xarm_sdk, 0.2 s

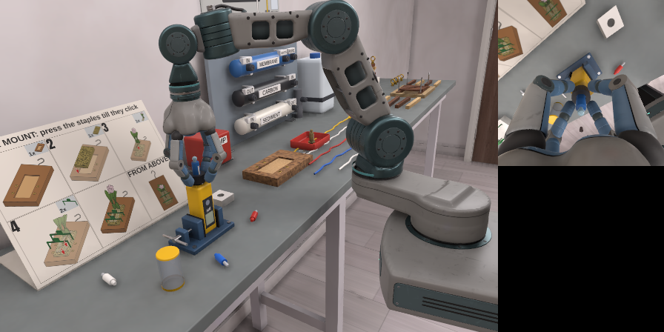R 544 169 1011, 0 0 -100, -100 -1 0, 38, tips 0 -28 158, 30 0 157, 0 29 158, -29 0 158. Base. Camera 106 763 1307, 43 -82 -37, -90 -44 -7
arm.set_servo_cartesian([544.1, 169.0, 1011.0, 179.7, -0.1, -89.7])
arm.set_gripper_position(204)
arm.move_thumb(0.0, -28.5, 157.6)
arm.move_index(29.9, 0.0, 157.1)
arm.move_middle(0.0, 29.0, 157.9)
arm.move_ring(-29.0, 0.0, 157.6)
base.move(0.0, 0.0, 0.0)

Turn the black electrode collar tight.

arm.set_servo_cartesian([544.2, 168.9, 1010.0, 179.8, -0.1, -91.3])
arm.set_gripper_position(155)
arm.move_thumb(0.0, -23.6, 157.6)
arm.move_index(23.5, 0.0, 158.1)
arm.move_middle(0.0, 23.1, 157.9)
arm.move_ring(-24.1, 0.0, 157.6)
